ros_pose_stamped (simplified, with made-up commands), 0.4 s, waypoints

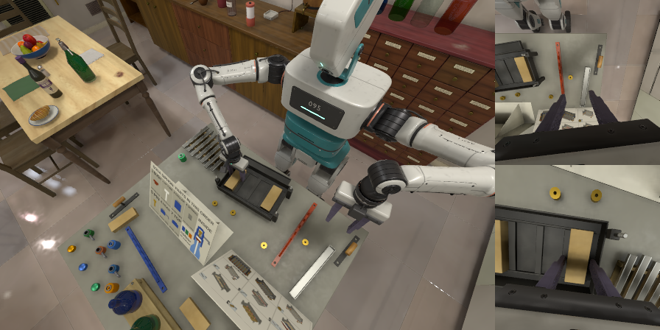R 400 -188 65, 0 1 -100, 14 -99 -1, 61. L 393 285 312, 16 2 -99, -14 99 0, 58. Base. Camera 697 203 986, -35 -37 -86, -66 75 -5
right_pose: {position: {x: 0.4001, y: -0.1875, z: 0.0654}, orientation: {x: -0.997, y: -0.071, z: -0.001, w: 0.003}}
right_gripper: {position: 0.0606}
left_pose: {position: {x: 0.3930, y: 0.2851, z: 0.3121}, orientation: {x: -0.071, y: 0.994, z: 0.004, w: 0.079}}
left_gripper: {position: 0.0576}
base: {forward: 0.0000, left: 0.0000, turn_left: 0.000}

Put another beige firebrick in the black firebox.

right_pose: {position: {x: 0.3998, y: -0.1874, z: 0.0653}, orientation: {x: -0.997, y: -0.071, z: -0.001, w: 0.003}}
right_gripper: {position: 0.0206}
left_pose: {position: {x: 0.3929, y: 0.2853, z: 0.3118}, orientation: {x: -0.071, y: 0.994, z: 0.003, w: 0.079}}
